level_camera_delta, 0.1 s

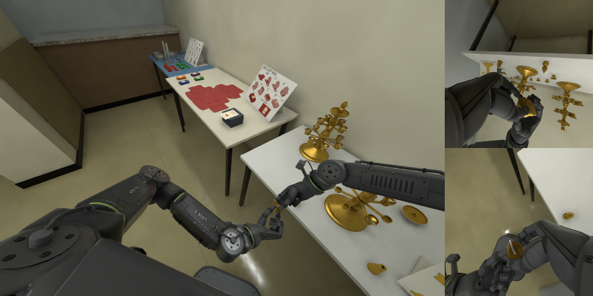R 197 505 214, -69 50 -53, 12 80 59, 30, tips 13 17 104, 20 59 105, 5 60 105, -8 34 50, -18 33 45. L 183 515 198, 59 -15 79, -68 -62 39, 7, tips 15 -25 104, 14 -51 105, 5 -38 52, -9 -36 47, -18 -35 42. Base. Camera 1440, 0 72 70, 100 0 0

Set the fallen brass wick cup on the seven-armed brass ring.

R500500500500500500485t501511498i499495499m500495498r500501498l500501498 L500500500500500500493t500500500i500500500m500500500r500501501l500500500 B500500500
